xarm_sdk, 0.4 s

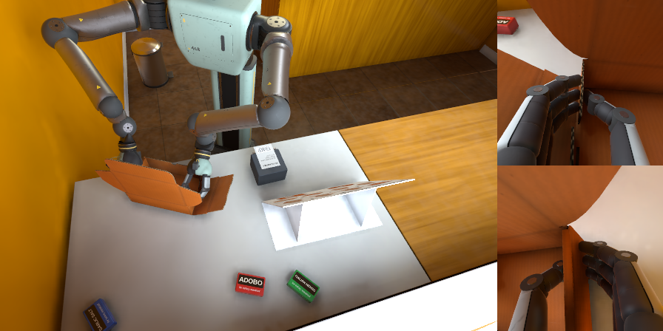R 640 -118 818, 58 23 -78, 10 -97 -22, 5, tips 0 -12 143, 23 6 143, 0 10 145, -23 13 145. L 605 117 832, 84 11 -52, 13 -99 -1, 0, tips 0 9 144, 23 -6 146, 0 -6 146, -23 -5 146. Base. Camera 987 420 1713, -55 -15 -82, -32 95 4
right.set_servo_cartesian([639.6, -118.2, 818.3, -164.5, -35.6, -3.5])
right.set_gripper_position(32)
right.move_thumb(0.0, -12.3, 142.7)
right.move_index(23.0, 6.4, 142.6)
right.move_middle(0.0, 10.2, 145.1)
right.move_ring(-23.0, 12.9, 145.2)
left.set_servo_cartesian([605.4, 116.6, 832.2, -178.7, -58.4, 6.2])
left.set_gripper_position(0)
left.move_thumb(0.0, 8.9, 143.9)
left.move_index(23.0, -5.9, 145.6)
left.move_middle(0.0, -5.5, 146.1)
left.move_ring(-23.0, -5.2, 146.2)
base.move(0.0, 0.0, 0.0)

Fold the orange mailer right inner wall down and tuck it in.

right.set_servo_cartesian([639.0, -115.6, 814.4, -181.7, -36.1, 6.6])
right.set_gripper_position(0)
right.move_thumb(0.0, 10.2, 130.3)
right.move_index(23.0, -5.3, 137.0)
right.move_middle(0.0, 0.9, 141.5)
right.move_ring(-23.0, -2.1, 139.1)
left.set_servo_cartesian([605.9, 117.3, 829.3, -179.2, -59.8, 6.5])
left.move_thumb(0.0, -18.1, 126.9)
left.move_index(23.0, 8.4, 139.0)
left.move_middle(0.0, 10.5, 138.7)
left.move_ring(-23.0, 13.1, 136.5)
